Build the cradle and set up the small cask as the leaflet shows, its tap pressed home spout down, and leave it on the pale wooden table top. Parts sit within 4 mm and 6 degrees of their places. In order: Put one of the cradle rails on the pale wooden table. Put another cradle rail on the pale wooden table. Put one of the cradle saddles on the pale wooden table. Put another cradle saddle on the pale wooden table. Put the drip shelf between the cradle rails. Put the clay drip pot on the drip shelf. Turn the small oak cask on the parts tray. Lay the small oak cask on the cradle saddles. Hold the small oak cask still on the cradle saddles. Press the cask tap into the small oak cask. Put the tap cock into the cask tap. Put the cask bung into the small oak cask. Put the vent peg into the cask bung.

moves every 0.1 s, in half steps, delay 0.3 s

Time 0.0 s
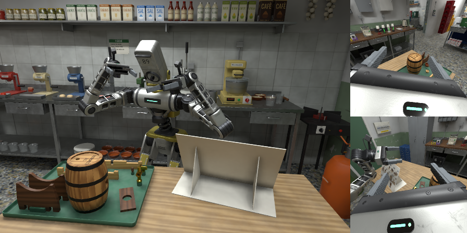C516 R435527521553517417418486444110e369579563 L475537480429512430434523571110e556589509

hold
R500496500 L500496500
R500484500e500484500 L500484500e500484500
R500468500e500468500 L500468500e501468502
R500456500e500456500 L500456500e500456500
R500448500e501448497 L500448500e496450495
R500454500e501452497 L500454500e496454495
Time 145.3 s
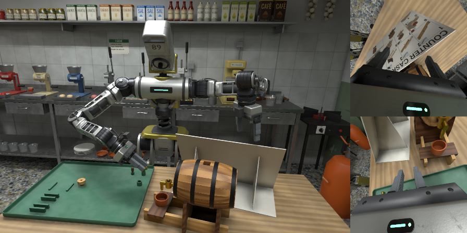C516 R465619462578562487483500401026e373587520 L570576452517598505528499404095e595538508

R478504553504494532500 L569530556501556490500
R478504551504494532500 L569532556499556490500
R476504553504494532500 L569530554499556490500
R476504553504496532500 L565528555497556490500
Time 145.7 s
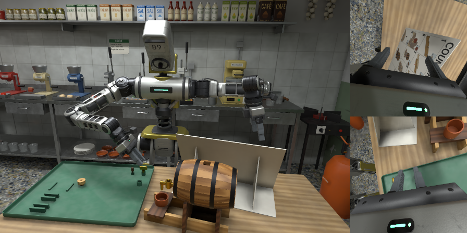C516 R461620474561579492487500401026e369581520 L585582465525597496486499401095e605544526

R478506549504496530500 L561526553495554491500
R488518538503496524500 L550520548495546493500
R501532524502496516500 L537514540497536494500
R505532511501498508500 L528510531498528496500e485518556
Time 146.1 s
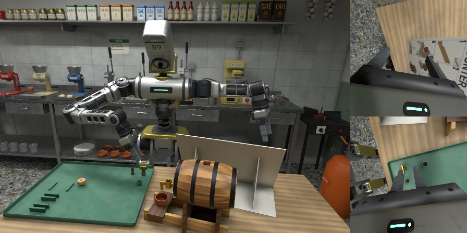C516 R456621486540591496490500400026e368577518 L600588477527595482446500416095e609550551

R504522503 L519506524498522498500
R504510500 L510504515500512498500
hold
L502500500500500500500
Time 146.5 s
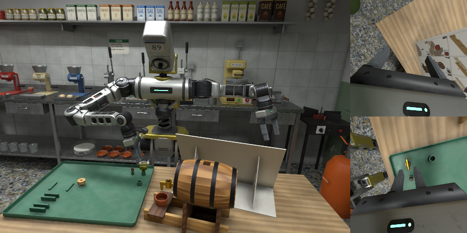C516 R455627490531595498492500400026e371579516 L608591486525593473426500433095e606554569

L500500500
hold
hold
hold
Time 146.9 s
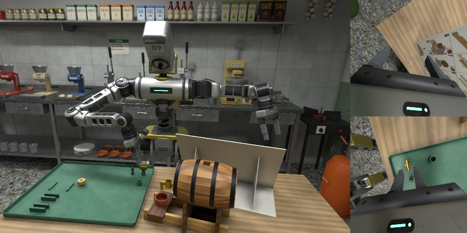C516 R456627490531595498492500400026e371580516 L609592487524593472423500436095e605555573

R504514502
R511528505498498500500e508508501
R512536503e510510501
R512536501 Le500502498
R510530501
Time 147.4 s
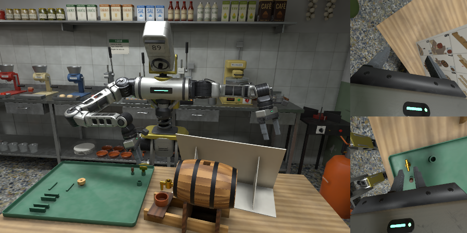C516 R456629490531595498492500400026e371580516 L609592487524593472423500436095e605555573

R508522499
hold
hold
R500500500
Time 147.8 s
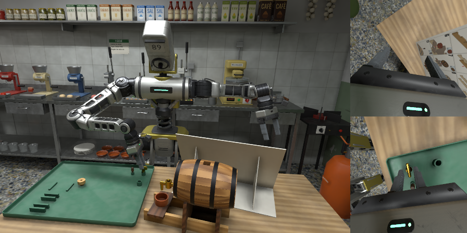C516 R459636491531595497493500400026e374583516 L609592487524593472423500436095e605555573

R500500500500500500474
hold
hold
hold
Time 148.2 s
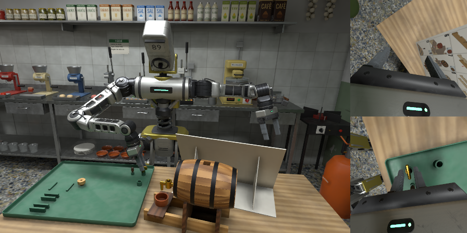C516 R459638490531595497493499400026e374584516 L609592487524593472423500436095e605555573

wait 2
R500482500
R500462500
R505442491500506500500
R512430480500516500500
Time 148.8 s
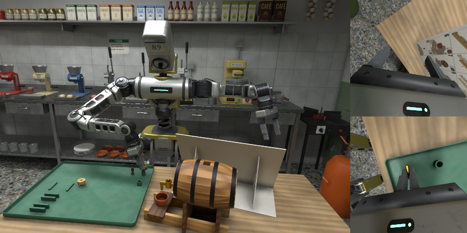C516 R459638490531595497493500400007e374584516 L609592487524593472423500436095e605555573

R523432461500534500500
R534438444500550500500
R538440433500556500500
R538440431500558500500
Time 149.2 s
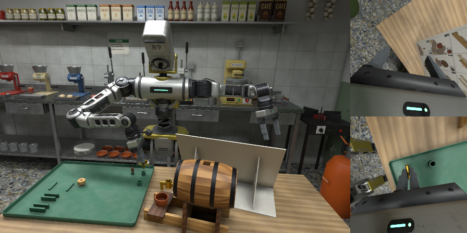C516 R460626488531595495487499401007e375580512 L609592487524593472423500436095e605555573

R536442433500558500500
R535446435498554500500
R530454444498546500500
R525462453500540500500
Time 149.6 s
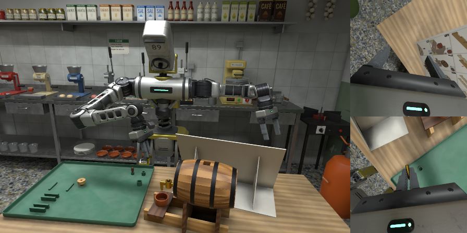C516 R468612474526595484449500414007e386577501 L609592487524593472423500436095e605555573

R526464447500544500500
R533462436498550500500
R536464427498554500500
R537468421500556498500
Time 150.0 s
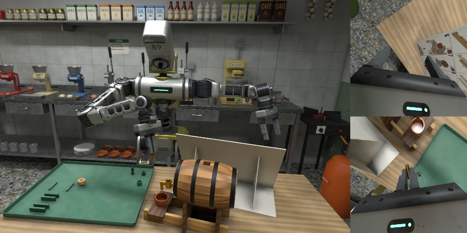C516 R474602462518595476421499439007e398572493 L609592487524593472423500436095e605555573

R537474419498556498500
R537482421498554500500
R534490431498548500500
R527496442498540500500
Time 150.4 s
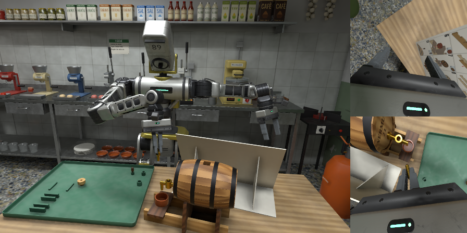C516 R482594446507595471403500475007e414565487 L609592487524593472423500436095e605555573

R522508451498532500500
R519520459498526500500
R511528476498516500500
R503534492
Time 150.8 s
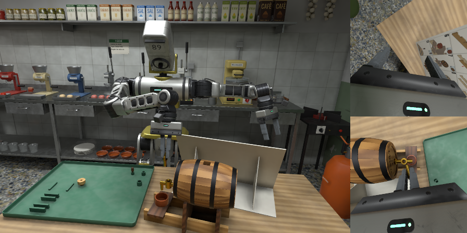C516 R489592431495595470401499513007e433557485 L609592487524593472423500436095e605555573

R498528498
R498514500
R500506500
hold
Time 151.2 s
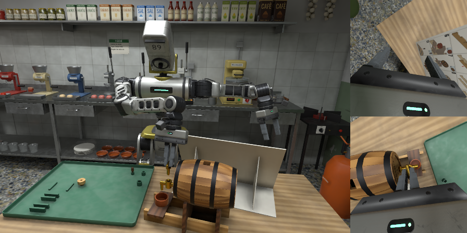C516 R492597425491595471403499526007e442556487 L609592487524593472423500436095e605555573

hold
hold
hold
R502508500502502498500
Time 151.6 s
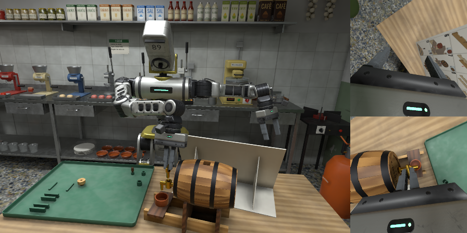C516 R491599425491595470403499525007e441558487 L609592487524593472423500436095e605555573

R504516500504504498500
R504516500
R504512500
R502510500
R500508500
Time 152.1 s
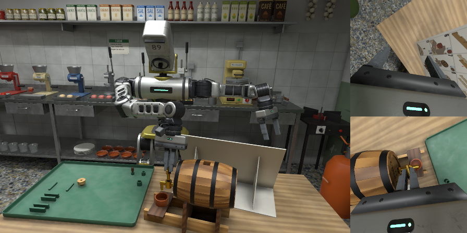C516 R492602425492596472404500527007e442558487 L609592487524593472423500436095e605555573

hold
hold
hold
R500510500
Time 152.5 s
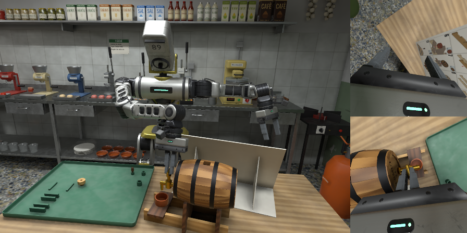C516 R492604425492596472404500527007e443559488 L609592487524593472423500436095e605555573

R500518502
R500520502
R500518500
R500514500
R500508500
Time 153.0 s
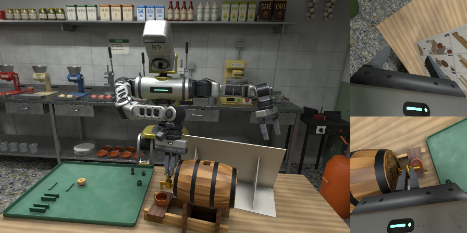C516 R492606425492596472404500527007e443560488 L609592487524593472423500436095e605555573

R500504500
hold
hold
hold
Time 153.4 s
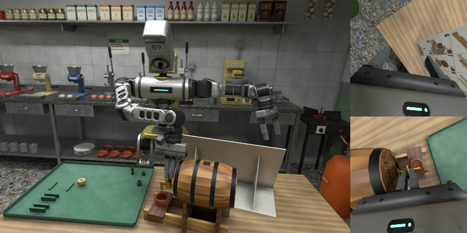C516 R492609425492596472404500527007e443562488 L609592487524593472423500436095e605555573

hold
R500502500502502500516 L493486489498504498500
L485470478493508495500
R500500500500500500500 L478458466489514491500
R500496502 L473448459487516492500
R500480504 L466434450487518490500
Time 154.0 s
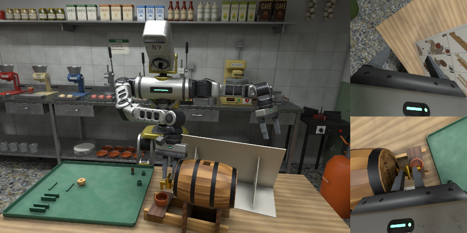C516 R492609425492596473404500528023e443562488 L608589485525592470422500437095e605555572

R499460506 L463428444485520490500e512498448
R483446512 L466436450487518492500
R466440518 L471444459489514493500
R456450519 L471446461489512495500
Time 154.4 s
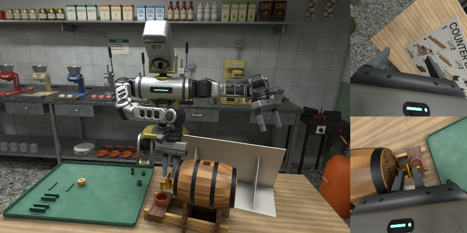C516 R492606426492596472404500527023e443561488 L601577475527587457415500448095e607553565

R448462522 L471446459489510495500
R439472526498502500500 L476458467492508497500
R427478529496504500500e415500498 L483470478494506497500
R413478533496504502500e400476502 L491484489
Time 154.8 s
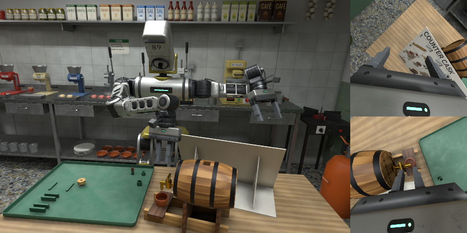C516 R485594430492596472404500527023e433558486 L594564466525581447410500457095e609551555

R404474538e388452509
R402474540498504502500e386452522 L500500500
R400474540496504502500e395462531 Le500498502
R400476540496504502500e400464540 Le500502500
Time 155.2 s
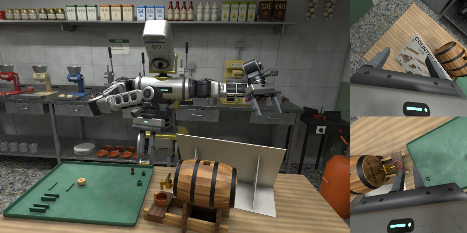C516 R468589437490595469404500529023e414557485 L591558462525579443408500461095e609549548

R402474540496506500500e409470545
R402472540496506500500e412482553
R400474540496504502500
R400472538494506503500
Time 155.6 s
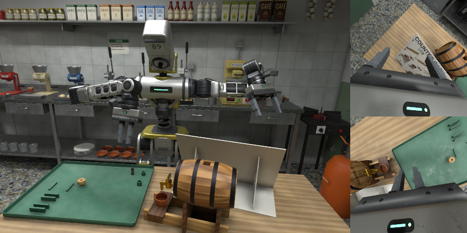C516 R446583446488593466405500532023e390548492 L591558462525579443408500461095e609549549

R402472538494506503500
R402474538495506505500
R400474538493508505500
R400474538492508503500
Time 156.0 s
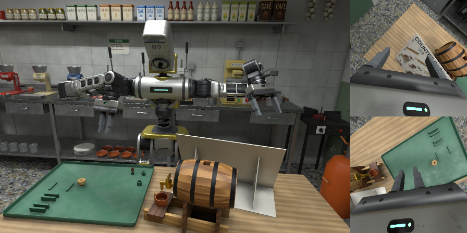C516 R424577455486591462407501536023e372545506 L591558462525579443408500461095e609549548

R400474538492508503500
R400474536493508505500
R400474536493508505500
R400474536491508505500
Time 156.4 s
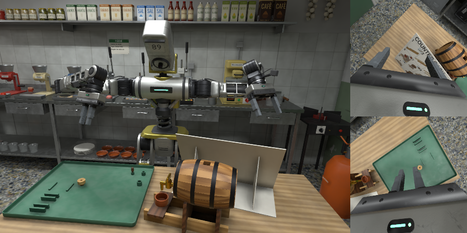C516 R402571464481589458409500541023e358545524 L591558462525579443408500461095e609549548

R400476536491510505500
R400476536491510505500
R403474534491510505500
R417476530491508505500
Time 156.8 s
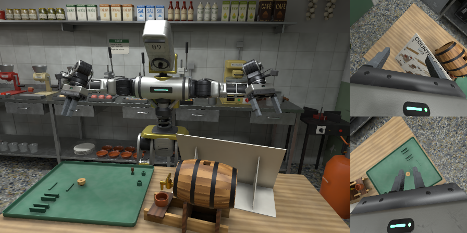C516 R380565472476585453411500546023e350545547 L591558462525579443408500461095e609549548

R434482522493506505500
R450486516497504504500
R465490510497504504500
R481494506
